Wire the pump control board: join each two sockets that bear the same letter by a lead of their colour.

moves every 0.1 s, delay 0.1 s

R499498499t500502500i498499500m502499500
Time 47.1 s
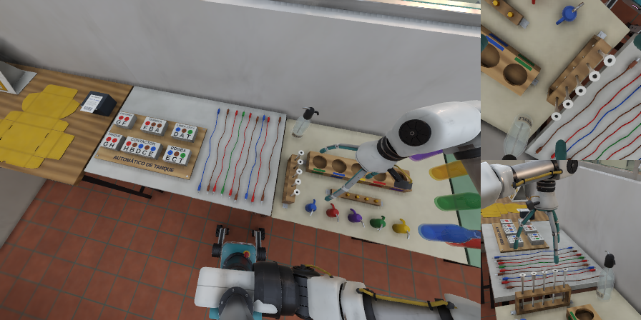C569 R581636293500600500400500507175t500404700i583548700m417548700e613582211

Rt500506500i493496501m507496501
Rt500524505i477487506m523487506
Rt500526505i476486506m524486506
Rt500524503i475486504m525486504
Rt500516500i475486502m525486502
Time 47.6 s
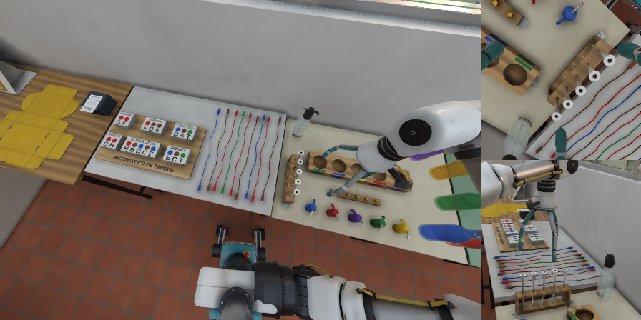C569 R581636293500600500400500507133t500426704i563536705m437536705e613582211

Rt500513499i475486500m525486500
Rt500512498i476486498m524486498
Rt500511498i480488497m520488497
Rt500511497i485491496m515491496
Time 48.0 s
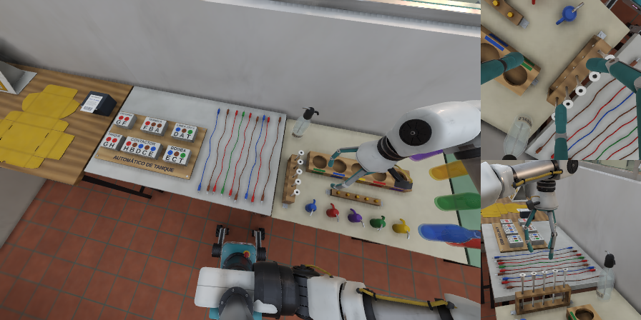C569 R581636293500600500400500507071t500447703i531518706m469518706e613582211

Rt500509497i489494495m511494495
Rt500506498i493496496m507496496
Ri497498498m503498498
hold
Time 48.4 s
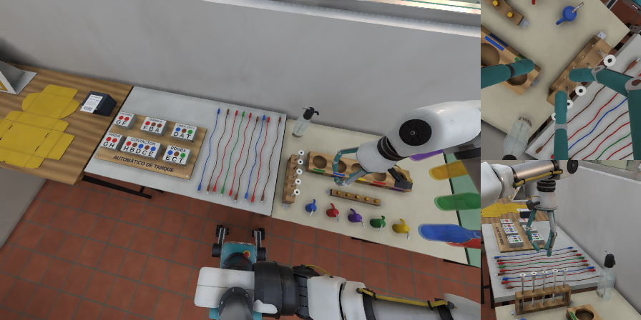C569 R581636293500600500400500507036t500459700i514508700m486508700e613582211

hold
hold
hold
R498497498
R497497498
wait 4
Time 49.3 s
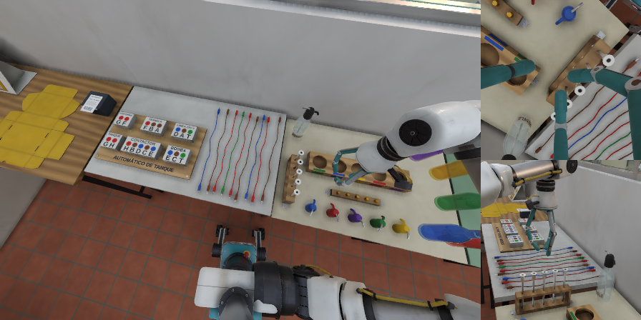C569 R581636293500600500400500507035t500460700i514508699m486508699e612581211

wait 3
R499499499e503499501
Re503496501
hold
Re503494501
Re504493500
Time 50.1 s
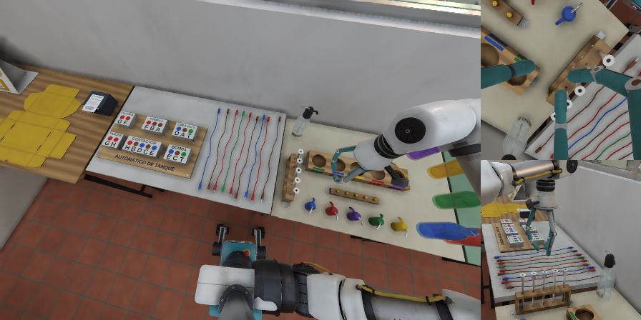C568 R581638296500600500400500507035t500460700i514508699m486508699e613582214

Re504490500
Re504489500
Re504489500
R499500500e504488500
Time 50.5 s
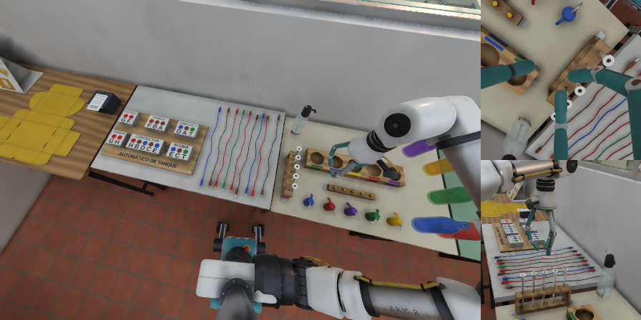C568 R581643302500600500400500507035t500460700i514508699m486508699e613583219

Re504487500
Re504485500
Re504484500
Re504483500
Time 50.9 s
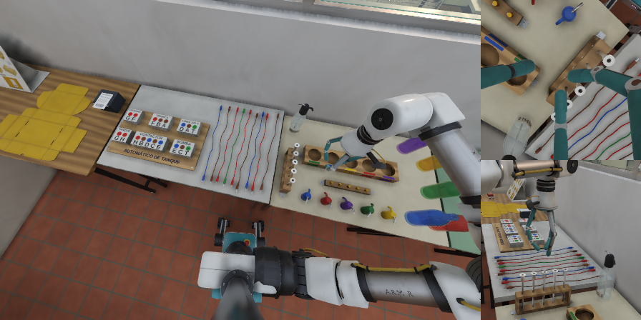C568 R582650310500600499400500507035t500460700i514508699m486508699e614585227

Re504483501
Re504482501
Re504481501
Re504480502
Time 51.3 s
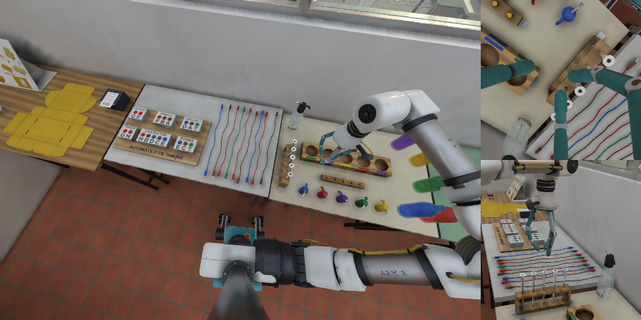C568 R583658320500600500400500507035t500460700i514508699m486508699e615587237

Re504480502
Re504480502
Re504481503
Re504481503
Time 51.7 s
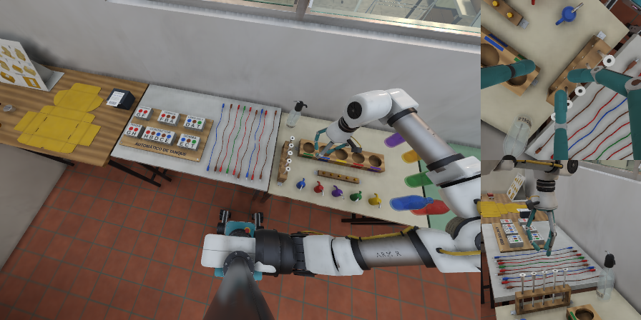C568 R583668330500600499400500507035t500460700i514508699m486508699e616588247

Re504481504
Re504481504
Re504481504
Re504481504
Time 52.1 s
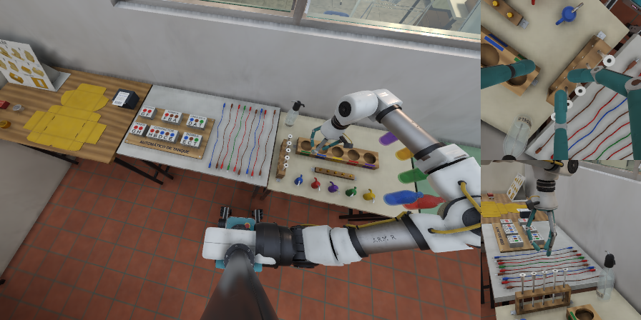C568 R584677338500600500400500507035t500460700i514508699m486508699e617590256

Re504482505
Re504482505
Re504483506
Re504483506
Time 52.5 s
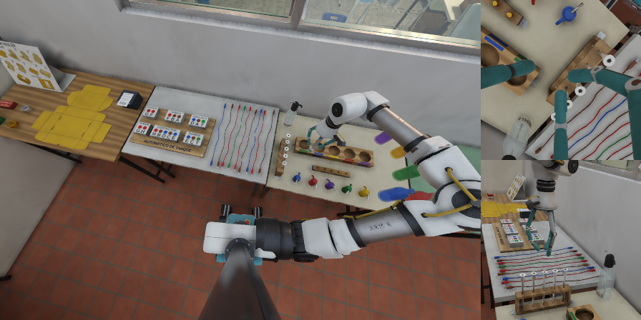C568 R584686344500600500400500507035t500460700i514508699m486508699e618592264

Re504483506
Re504483506
Re504483507
Re504483508
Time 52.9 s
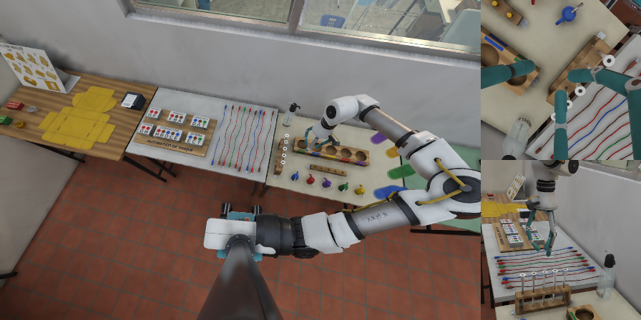C568 R584694348500600500400500507035t500460700i514508699m486508699e619594271

Re504483508
Re504483508
Re504483508
R498497499e503483509
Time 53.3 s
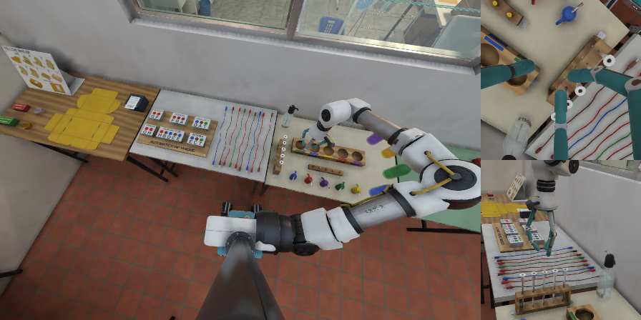C568 R585703351500600499400500507035t500460700i514508699m486508699e619596276

Re503484509
Re503485509
Re503486509
Re503486509
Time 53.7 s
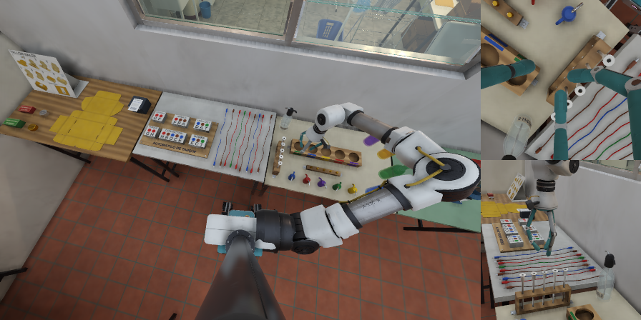C568 R585712353500600500400500507035t500460700i514508699m486508699e619599281

Re503486509
Re503487510
Re503487510
Re503489509
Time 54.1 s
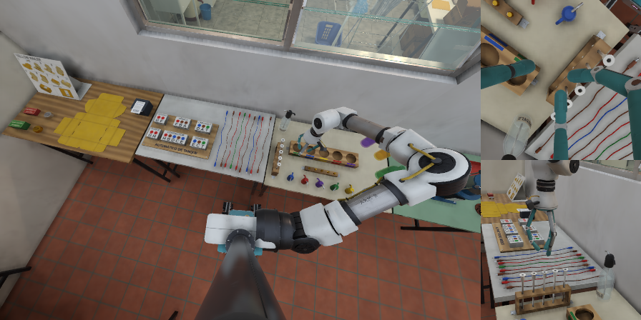C568 R585720354500600500400500507035t500460700i514508699m486508699e619601285

Re503491508
Re503493506
Re502494505
R499497498e502495504
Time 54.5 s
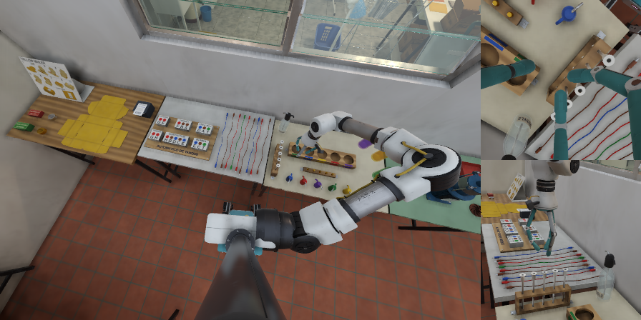C568 R585727354500600500400500507035t500460700i514508699m486508699e619604289

Re502496504
hold
Re503499503
hold
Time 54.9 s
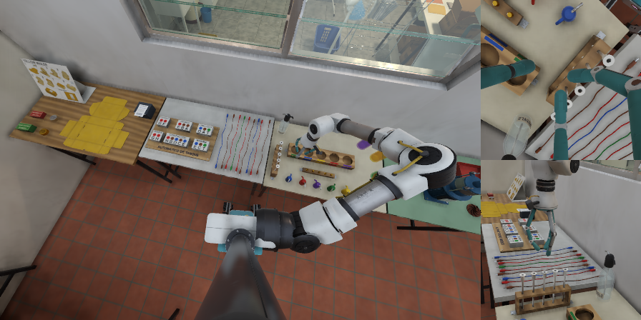C568 R585730354500600500400500507035t500460700i514508699m486508699e619605291

hold
hold
hold
B500501500
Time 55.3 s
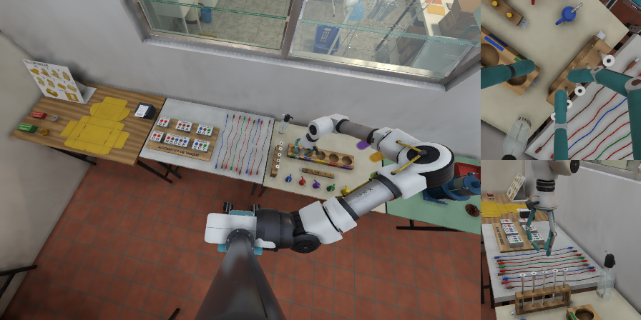C568 R585732354500600500400500507035t500460700i514508699m486508699e619605291

B501508504
B504520510
B507535516
B508548522
